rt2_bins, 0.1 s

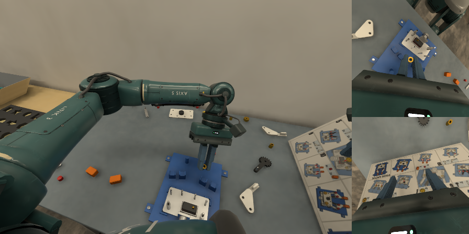R 427 -351 168, -1 0 -100, 100 0 -1, 77. L 355 13 113, -53 1 -85, -38 89 25, 13. Base. Head 17 40. Camera 110 25 492, 73 22 -64, 29 -96 0

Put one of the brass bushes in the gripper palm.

0 128 128 128 128 128 128 76 115 122 124 112 139 109 255 128 128 128 128 128
